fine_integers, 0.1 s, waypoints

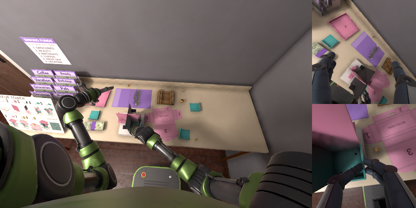R 416 140 100, 45 -2 -90, -6 -100 -1, 0, tips 0 -9 145, 12 6 146, -12 8 146. L 518 358 340, 55 1 -83, 55 -76 35, 126, tips 0 75 145, 12 -74 147, -12 -74 147. Base. Camera 99 7 1006, 50 4 -87, 7 -100 0
41619,13979,9956,30523,-1008,7177,0,0,-923,14457,1151,638,14578,-1151,800,14604,51832,35781,34000,26590,9877,8071,12610,0,7518,14543,1152,-7407,14654,-1152,-7407,14654,0,0,0

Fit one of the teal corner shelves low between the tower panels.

41609,14037,9021,30542,-1019,7193,46,0,-73,14071,1151,-138,14210,-1152,86,14307,51821,35716,34027,26591,9876,8077,12610,0,7519,14542,1152,-7410,14652,-1151,-7410,14652,0,7,-2
